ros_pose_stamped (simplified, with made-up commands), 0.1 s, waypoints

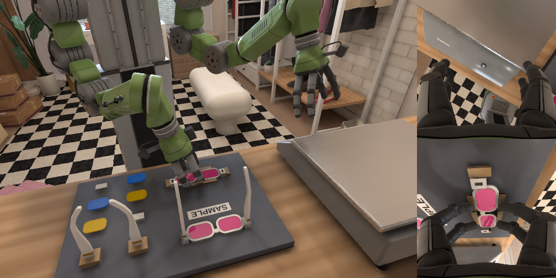R 486 -25 33, 9 30 -95, -96 27 0, 38, tips 18 -27 131, 18 27 131, -18 26 130, -18 -25 130. L 549 334 169, 34 11 -93, 26 -97 -1, 126, tips 18 74 147, 18 -74 147, -18 -74 147, -18 74 147. Base. Camera 954 -217 469, -74 39 -55, 48 87 -4
right_pose: {position: {x: 0.4858, y: -0.0250, z: 0.0331}, orientation: {x: -0.597, y: 0.786, z: 0.096, w: 0.128}}
right_gripper: {position: 0.0384}
right_thumb: {thumb_x: 0.0183, thumb_y: -0.0270, thumb_z: 0.1308}
right_index: {index_x: 0.0184, index_y: 0.0274, index_z: 0.1307}
right_middle: {middle_x: -0.0184, middle_y: 0.0256, middle_z: 0.1302}
right_ring: {ring_x: -0.0184, ring_y: -0.0251, ring_z: 0.1300}
left_pose: {position: {x: 0.5495, y: 0.3341, z: 0.1689}, orientation: {x: -0.975, y: -0.128, z: -0.179, w: 0.031}}
left_gripper: {position: 0.1261}
left_thumb: {thumb_x: 0.0184, thumb_y: 0.0740, thumb_z: 0.1466}
left_index: {index_x: 0.0184, index_y: -0.0741, index_z: 0.1465}
left_middle: {middle_x: -0.0184, middle_y: -0.0741, middle_z: 0.1465}
left_ring: {ring_x: -0.0184, ring_y: 0.0741, ring_z: 0.1465}
base: {forward: 0.0000, left: 0.0000, turn_left: 0.000}

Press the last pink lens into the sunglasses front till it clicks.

right_pose: {position: {x: 0.4858, y: -0.0250, z: 0.0344}, orientation: {x: -0.597, y: 0.786, z: 0.095, w: 0.129}}
right_gripper: {position: 0.0267}
right_thumb: {thumb_x: 0.0183, thumb_y: -0.0211, thumb_z: 0.1309}
right_index: {index_x: 0.0184, index_y: 0.0216, index_z: 0.1307}
right_middle: {middle_x: -0.0184, middle_y: 0.0207, middle_z: 0.1308}
right_ring: {ring_x: -0.0184, ring_y: -0.0207, ring_z: 0.1306}
left_pose: {position: {x: 0.5501, y: 0.3344, z: 0.1683}, orientation: {x: -0.977, y: -0.123, z: -0.174, w: 0.029}}
base: {forward: -0.0002, left: 0.0002, turn_left: 0.000}
